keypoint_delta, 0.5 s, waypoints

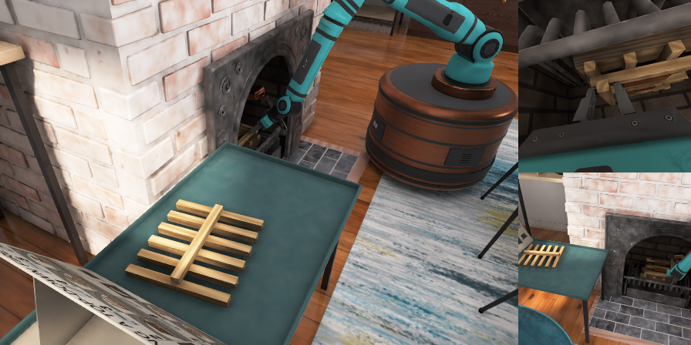R 10 856 1472, -63 70 33, -46 0 -89, 34. Base. Camera 1100, 2 60 80, 100 -3 0

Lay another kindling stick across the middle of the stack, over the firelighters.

R562410416498502496510511492 B500500500
